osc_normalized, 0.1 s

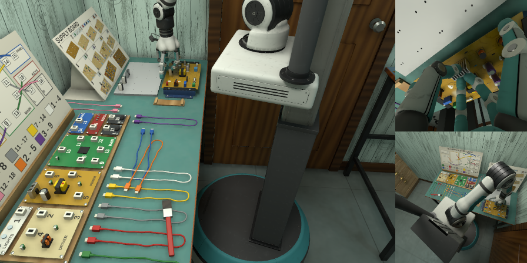R 480 -223 848, -7 0 -100, -96 -29 7, 8, tips 0 -12 146, 89 -29 145, 7 10 146, -7 10 146, -89 -29 145. Base. Camera -31 914 1461, 24 -74 -62, -95 -32 1

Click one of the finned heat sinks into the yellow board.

[-0.001, 0.000, -0.008, 0.000, 0.000, 0.000, 1.00, 0.000, 0.000, 0.000, 0.000, 0.000, 0.000, 0.000, 0.000, 0.000, 0.000, 0.000, 0.000, 0.000, 0.000, 0.000, 0.000, 0.000, 0.000]
